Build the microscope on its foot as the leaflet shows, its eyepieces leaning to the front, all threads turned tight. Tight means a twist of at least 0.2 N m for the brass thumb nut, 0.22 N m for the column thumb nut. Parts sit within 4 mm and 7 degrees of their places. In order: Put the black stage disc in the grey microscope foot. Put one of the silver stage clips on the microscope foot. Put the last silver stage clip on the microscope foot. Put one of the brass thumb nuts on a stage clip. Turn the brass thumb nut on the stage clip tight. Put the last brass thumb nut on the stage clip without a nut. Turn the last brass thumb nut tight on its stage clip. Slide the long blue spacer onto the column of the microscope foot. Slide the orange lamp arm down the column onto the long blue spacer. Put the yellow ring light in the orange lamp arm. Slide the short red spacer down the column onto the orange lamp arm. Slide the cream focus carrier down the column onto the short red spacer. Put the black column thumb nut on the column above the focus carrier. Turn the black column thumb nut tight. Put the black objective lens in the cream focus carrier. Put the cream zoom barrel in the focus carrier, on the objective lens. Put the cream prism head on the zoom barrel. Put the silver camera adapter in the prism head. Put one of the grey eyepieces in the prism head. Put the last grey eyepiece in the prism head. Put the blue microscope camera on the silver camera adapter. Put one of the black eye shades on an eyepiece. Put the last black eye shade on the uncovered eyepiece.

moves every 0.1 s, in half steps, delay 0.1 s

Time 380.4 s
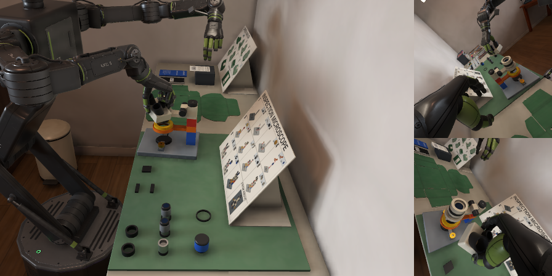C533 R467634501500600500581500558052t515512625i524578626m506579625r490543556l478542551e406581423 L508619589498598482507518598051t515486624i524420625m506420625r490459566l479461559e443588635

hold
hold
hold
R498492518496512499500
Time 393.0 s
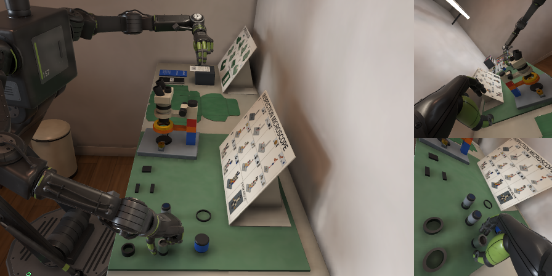C533 R482685401501600500568500573043t515518625i524575625m506576625r490540566l478539560e398611391 L501628597511586451482550584051t515486624i524420625m506420625r490459566l479461559e423600628

Rt500513500i500489500m500488500
Rt500513500i500489501m500488500
Rt500505500i500492501
Rt500505498i500499499m500498498r500500499l501500499
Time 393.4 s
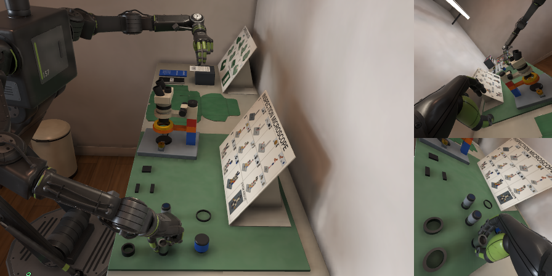C533 R482685401501600500568500573023t515527625i524565626m506565626r490540566l478539560e398611391 L501628597511586451482550584051t515486624i524420625m506420625r490459566l479461559e423600628

Rt501512496i499497498m500496497r500500497l501500497
Rt502518494i499495497m500494497
Rr500500497l501500497
Ri499492498m500492498r500500497l501500497
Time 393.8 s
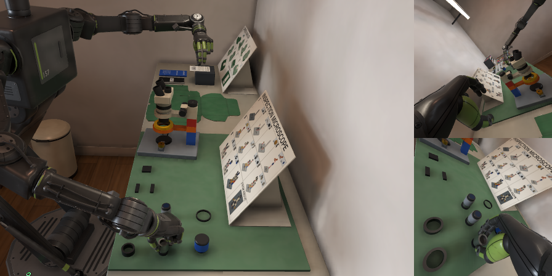C533 R482685401501600499568500573021t515531624i524567625m506566625r490540563l479539557e398611391 L501628597511586451482550584051t515486624i524420625m506420625r490459566l479461559e423600628

Rt501514496
Rr500500497l500500498
Rm500492497r500500497l500500498
hold
R498494501r500501497l500501498
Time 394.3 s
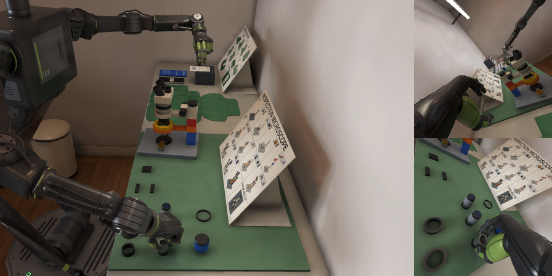C533 R482685401501600499568500573021t515530624i524566625m506566625r490540560l479539554e398611391 L501628597511586451482550584051t515486624i524420625m506420625r490459566l479461559e423600628

R498472500
R498446501
R497432514r500501499l500501499e490464483
R495432530500498500500e493460484
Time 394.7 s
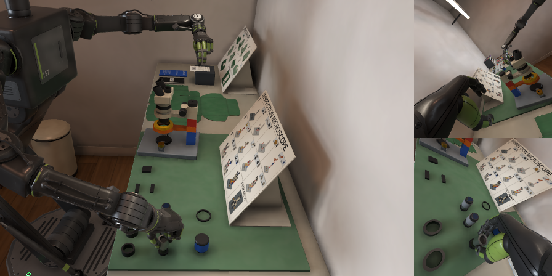C533 R482678401501600499568500573021t515530624i524566625m506565625r490541557l479540552e396606388 L501628597511586451482550584051t515486624i524420625m506420625r490459566l479461559e423600628

R493438564500494500500 Le504494499
R490446594500490500500r499501499l500501499
R491446611500488500500
R489448617500490500500
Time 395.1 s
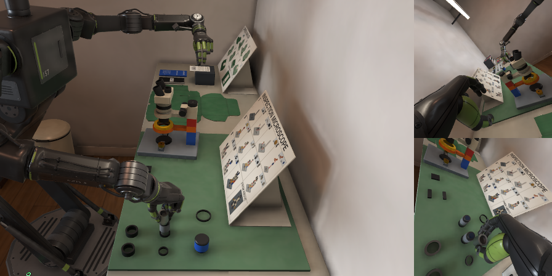C533 R480664420501600499563500578021t515530624i524566625m506565625r490542556l478542551e395599386 L501628597511586451482550584051t515486624i524420625m506420625r490459566l479461559e423599628

R489444619500490500500
R487444616500488500500e535472516
R489446617502488500500
R490446615502490500500
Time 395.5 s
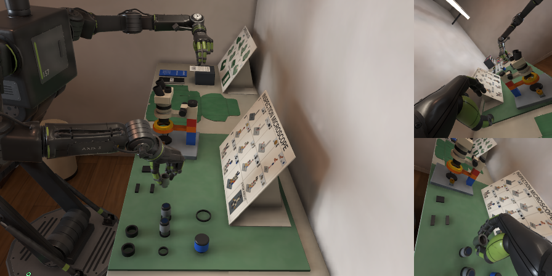C533 R479654443501600499557500582021t515530624i524566625m506565625r490542556l478542551e401594389 L501628597511586451482550584051t515486624i524420625m506420625r490459566l479461559e423599628

R487446616500490500500
R487446616500490500500e556470542
R489446617502488500500
R490444615502488500500
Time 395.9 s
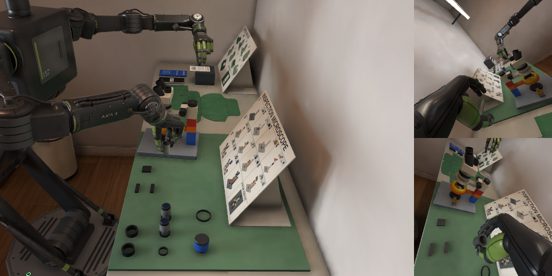C533 R477642471501600499549500587021t515530624i524566625m506565625r490542556l478542551e412588397 L501628597511586451482550584051t515486624i524420625m506420625r490459566l479461559e423600628

R488444614500490500500
R488446614500490498500e556466568
R487446616500490498500
R490444615500490500500
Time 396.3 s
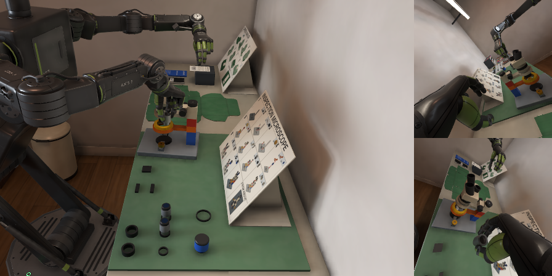C533 R475630497501600499542500591021t515530624i524566625m506565625r490542556l478542551e424581411 L501628597511586451482550584051t515486624i524420625m506420625r490459566l479461559e422599628

R488446614502488500500
R488446614502488499500e540470593
R487454610500490498500e533470596
R489464602500492500500e524478590
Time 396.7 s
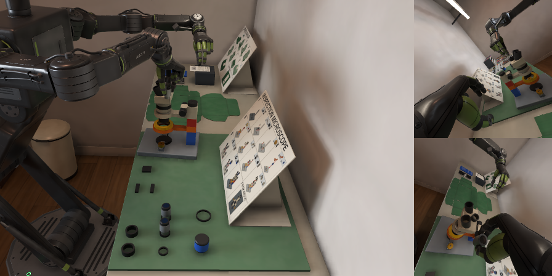C533 R473620522501600499535501594021t515530624i524566625m506565625r490542556l478542551e433575431 L501628597511586451482550584051t515486624i524420625m506420625r490459566l479461559e422599628

R491490572502494500500
R493514539502496499500
R495516511
hold
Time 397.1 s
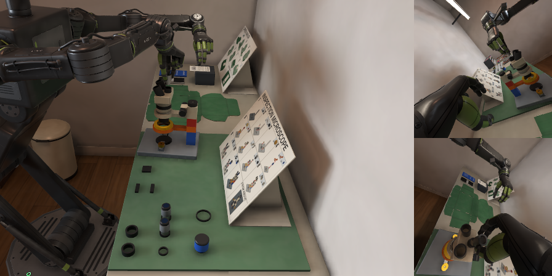C533 R472620533501600499532500595021t515530624i524566625m506565625r490542556l478542551e436575440 L501628598511586451482551584051t515486624i524420625m506420625r490459566l479461559e422599628

R499498498500500500500
hold
hold
hold
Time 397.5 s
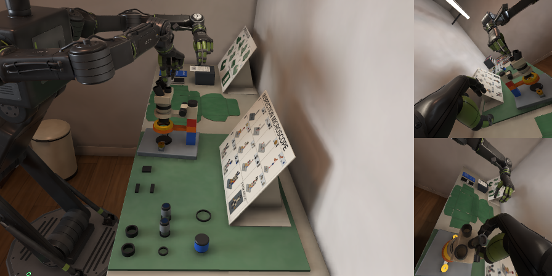C533 R472620533501600499532500595021t515530624i524566625m506565625r490542556l478542551e436575440 L501628597511586451482550584051t515486624i524420625m506420625r490459566l479461559e422599628

R499502498t500514496r500501500
R499506498500498500500
R499508498
R496508499
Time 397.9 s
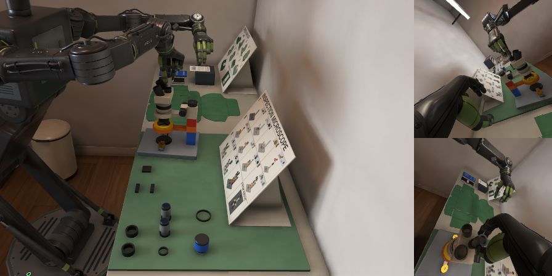C533 R472622533501600499531501595021t515530624i524566625m506565625r490543556l478542551e436576440 L501628597511586451482550584051t515486624i524420625m506420625r490459566l479461559e422599628

R496508499
R497508497
R497510497
R499510498
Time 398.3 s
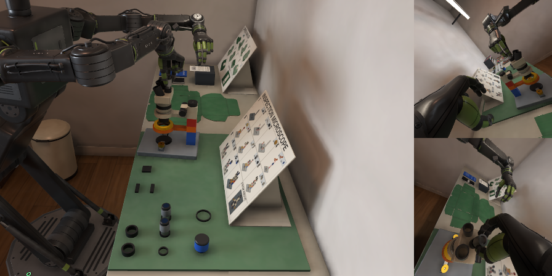C533 R472624533501600499531501595021t515530624i524566625m506565625r490543556l478542551e436578440 L501628597511586451482550584051t515486624i524420625m506420625r490459566l479461559e422599628

R498508500
R498506500
R497504497
R497502497
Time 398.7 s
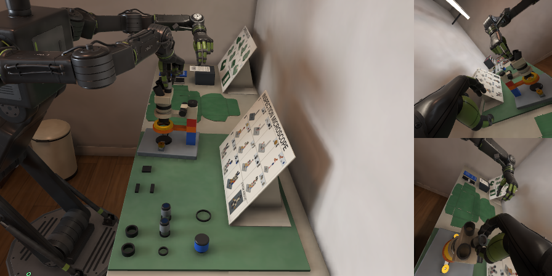C533 R472626533501600499531500595021t515530624i524566625m506565625r490543556l478542551e436579440 L501628597511586451482550584051t515486624i524420625m506420625r490459566l479461559e422599628

hold
hold
R499498498
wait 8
Rt501507498i499496499m500497499
Rt500499500i500501500m500501500
Rt500498500i500503500m500502500
Rt500496500i500504500m500504500
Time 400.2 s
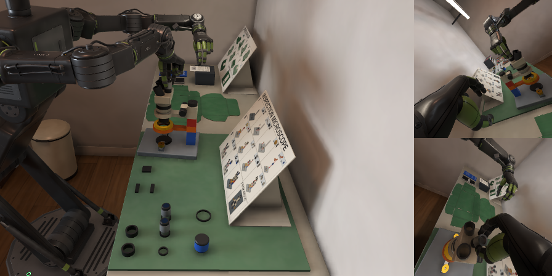C533 R473626533501600499531501595024t515528624i524567625m506567625r490543556l478542551e436579440 L501628597511586451482550584051t515486624i524420625m506420625r490459566l479461559e422599628

Rt500490500i500509500m500509500r500499502l500499502
Rt500490500r501497504l500499503
Rt500493500i500505500r500498506l501498506
Rr500499504l501499504
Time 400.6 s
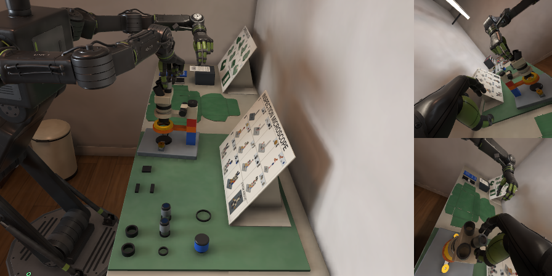C533 R473626533501600499531501595042t514519624i524576625m506575625r490540560l478540554e436579440 L501628597511586451482550584051t515486624i524420625m506420625r490459566l479461559e422599628

Rr500500502l500500503
Rr500500502l500500502
R497482497r500500502
R497460497t501499500i500501500m500501500r500500502
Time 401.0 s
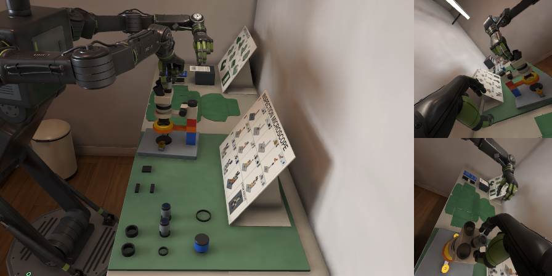C533 R473625533501600499531501595043t514518624i524576625m506576625r490540563l478540558e436578440 L501628597511586451482550584051t515486624i524420625m506420625r490459566l479461559e422599628

R497452477500504500500r500500502l501500501
R500464449500510500500r500500502
R503482415500518500500
R507500389500524500500r500500501l500499501e469492413
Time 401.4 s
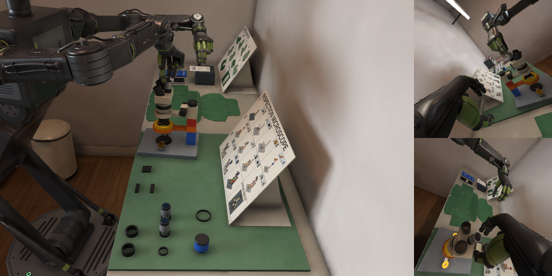C533 R473617523501600499538500593044t515517624i524576625m506577625r490540565l479540559e433575431 L501628598511586451482551584051t515486624i524420625m506420625r490459566l479461559e422599628

R507510374500526500500e461498405
R507514372500526502500e456508408
R507514374500526502500e450508414
R507516374500524500500e445510419
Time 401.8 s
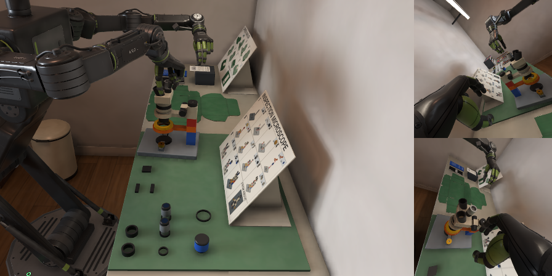C533 R475620499500600500553500585044t515517624i524576625m506577625r490540566l479539559e423575411 L501628597511586451482550584051t515486624i524420625m506420625r490459566l479461559e422599628

R506522376500522500500
R506534378500518500500
R506550384500512502500
R507560391500508502500
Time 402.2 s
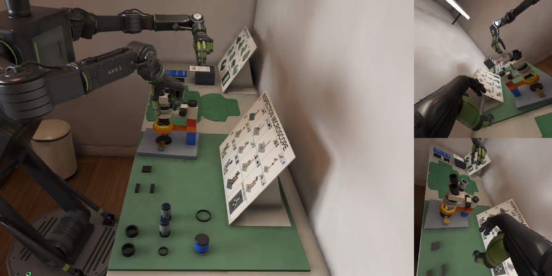C533 R476628470500600500566500575044t515517624i524576625m506577625r490540566l479539559e410581395 L501628597511586451482551584051t515486624i524420625m506420625r490459566l479461559e422599628

R506568395e452532460
R505572399
R505574400
R505576399
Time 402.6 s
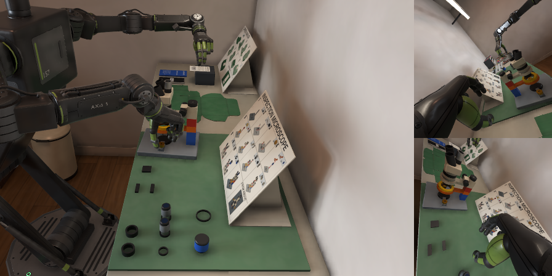C533 R478644448499600500567500574044t515517624i524576625m506577625r490540566l479539559e400589388 L501628597511586451482550584051t515486624i524420625m506420625r490459566l479461559e423599628

R505576399500502500500
R505576399
R504574404e483528494
R503572415
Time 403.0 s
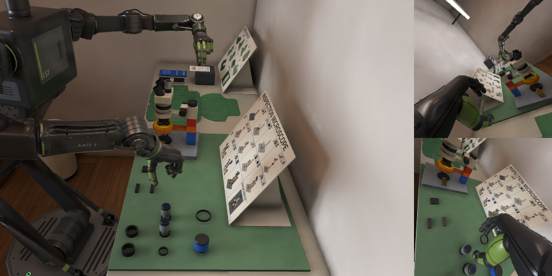C533 R479658429499600500568501573044t515517624i524576625m506577625r490540566l479539559e395597386 L501628597511586451482550584051t515486624i524420625m506420625r490459566l479461559e423600628

R502564437
R500552465
R499534485
R499512496499502498500
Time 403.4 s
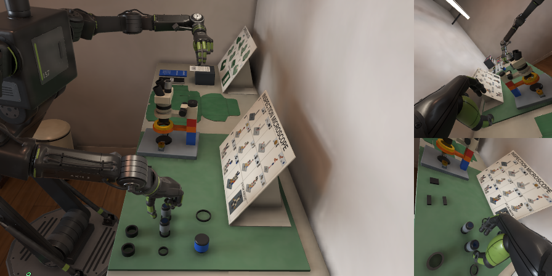C533 R480672417499600500568501573044t515517624i524576625m506577625r490540566l479539559e395602387 L501628597511586451482550584051t515486624i524420625m506420625r490459566l479461559e423600628

R498500500
hold
hold
R500506500
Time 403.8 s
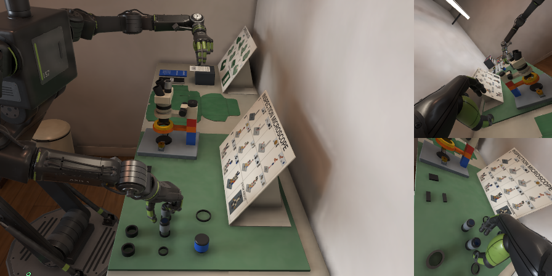C533 R480673417500600499569501573044t515517624i524576625m506577625r490540566l479539559e395602386 L501628597511586451482550584051t515486624i524420625m506420625r490459566l479461559e423600628

R504522499
R504532499502500499500
R502534500
R498532500
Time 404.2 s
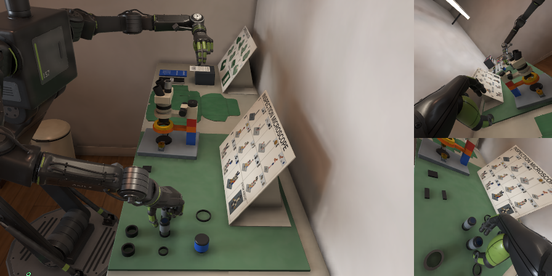C533 R481680417500600500569499573044t515517624i524576625m506577625r490540566l479539559e396606388 L501628597511586451482550584051t515486624i524420625m506420625r490459566l479461559e423600628

R496528499
R498518500
hold
hold
